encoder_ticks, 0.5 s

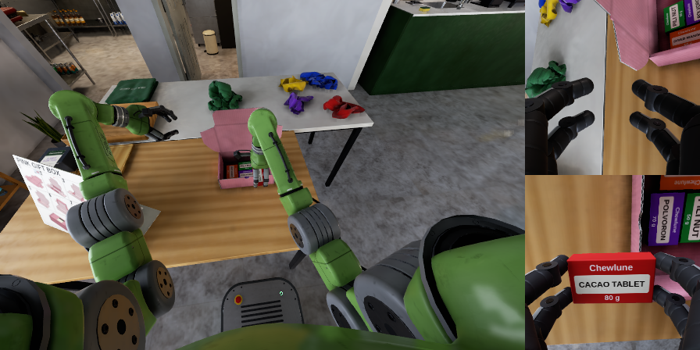R joints -18 -3 82 37 65 -151 81, 523 -46 943, 3 5 -100, 100 0 3, 77, tips 18 -47 147, 18 46 147, -18 46 147, -18 -47 147. L joints 24 24 74 15 84 -113 12, 688 267 1082, 50 -57 -65, -79 0 -61, 36, tips 18 26 146, 18 -26 146, -18 -26 147, -18 26 146. Torso joints 668. Base. Camera 107 -8 1505, 59 -7 -81, -12 -99 0
1847,2019,2982,2470,2786,334,2973,77,18,-47,147,18,46,147,-18,46,147,-18,-47,147,2321,2319,2894,2221,3006,758,2189,36,18,26,146,18,-26,146,-18,-26,147,-18,26,146,668,0,0,2048

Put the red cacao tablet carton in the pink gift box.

1847,2022,2988,2466,2797,321,2984,62,18,-38,146,18,32,146,-18,32,146,-18,-31,146,2321,2326,2889,2227,3010,751,2199,36,18,26,146,18,-26,146,-18,-26,147,-18,26,146,643,0,0,2048
